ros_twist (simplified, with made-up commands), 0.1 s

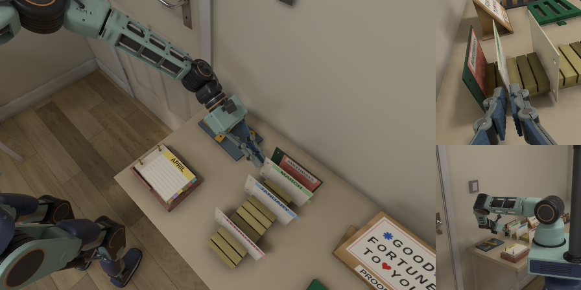R 396 -583 76, -37 -78 -50, -91 41 3, 8. Base. Camera 56 -579 676, 49 17 -86, 35 -94 2

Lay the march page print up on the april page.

twist: {linear: {x: -0.023, y: -0.049, z: -0.037}, angular: {x: 0.00, y: 0.00, z: 0.00}}
gripper: {position: 0.009}
cmd_vel: {linear: {x: 0.000, y: 0.000}, angular: {z: 0.00}}
